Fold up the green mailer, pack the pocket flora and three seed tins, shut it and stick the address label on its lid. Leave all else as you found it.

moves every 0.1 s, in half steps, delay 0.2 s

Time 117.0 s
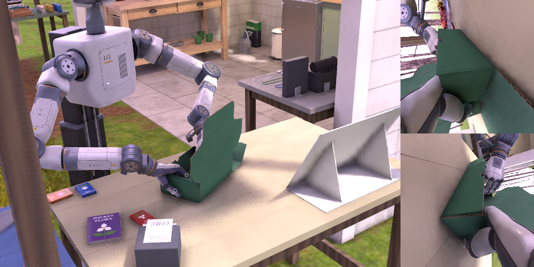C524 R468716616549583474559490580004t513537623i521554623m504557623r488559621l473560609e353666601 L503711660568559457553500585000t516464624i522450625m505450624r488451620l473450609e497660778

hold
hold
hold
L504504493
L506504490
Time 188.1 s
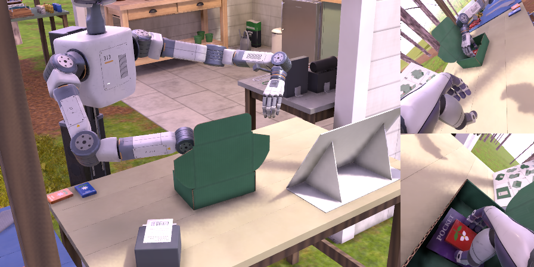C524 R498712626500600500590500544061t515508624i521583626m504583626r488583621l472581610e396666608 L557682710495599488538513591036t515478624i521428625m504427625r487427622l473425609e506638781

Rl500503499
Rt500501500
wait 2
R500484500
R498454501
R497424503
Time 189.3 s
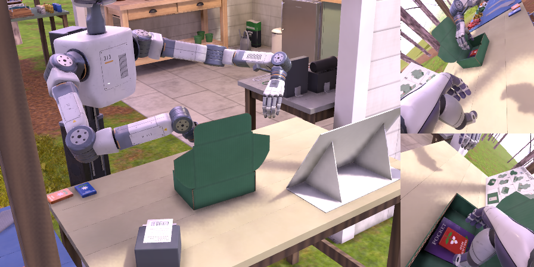C524 R495693627501600500592500540074t515502624i521591626m504592626r487592621l473593608e395659603 L558682710494599488538513591036t515478624i521428625m504427625r487427622l473425609e506638781

R422494508500536500500
R420498509500538500500
R422498508501536502500
R422496508501536502500
R429498506501532502500
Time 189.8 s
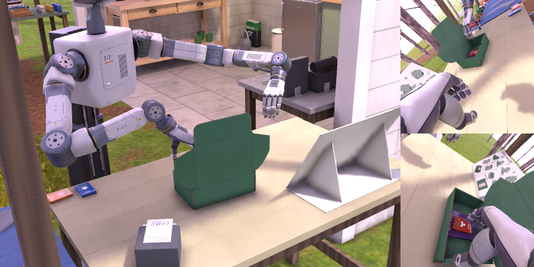C524 R475689629501600500600499508074t515502624i521591626m504592626r487592621l473593608e377660597 L558682710495599488538513591036t515478624i521428625m504427625r487427622l473425609e506638781

R441498505500528500500
R460500504501520502500
R480500503
hold
hold
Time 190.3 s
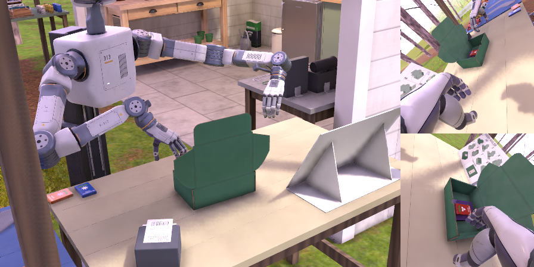C524 R460688630500600500599500485074t515502624i521591626m504592626r487592621l473593608e364660596 L557682710495599488538513591036t515478624i521428625m504427625r487427622l473425609e506638781

hold
B501502497
B504508487
B508516472
R504500501500500500500 B512526457
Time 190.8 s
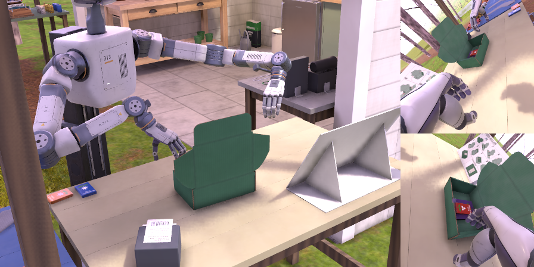C524 R460688630500600500599500484074t515502624i521591626m504592626r487592621l473593608e364660597 L558682709495599488539513591036t515478624i521428625m504427625r487427622l473425609e506638781

B515534445
R502500501 B517542434
B516546427
B514550422
B512550423
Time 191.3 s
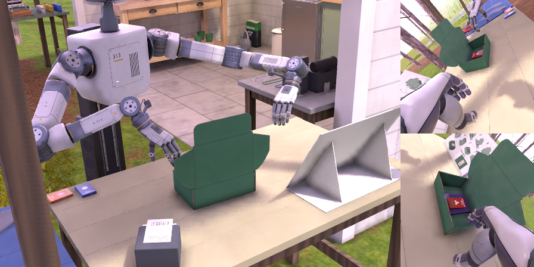C524 R456688627500600500594500467074t515502624i521591626m504592626r487592621l473593608e357660609 L567682687492599489555513583036t515478624i521428625m504427625r487427622l473425609e526638768

B509549426
B505546431
B503541439
B501533450
B499523463
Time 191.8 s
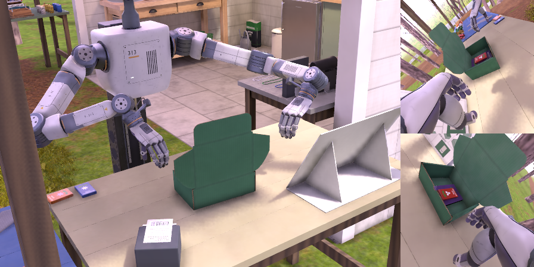C524 R447688628500600500582500443074t515502624i521591626m504592626r487592621l473593608e346660637 L569682657489599492575513565036t515478624i521428625m504427625r487427622l473425609e552638745

B499513478
hold
hold
hold
L500500500498500501500
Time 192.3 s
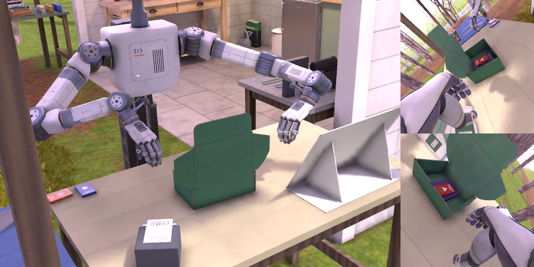C524 R443688631500600500576500436074t515502624i521591626m504592626r487592621l473593608e343660652 L567682648489599492580513558036t515478624i521428625m504427625r487427622l473425609e560638735

hold
hold
hold
hold
R466502497500502500500
R428506494500506500500
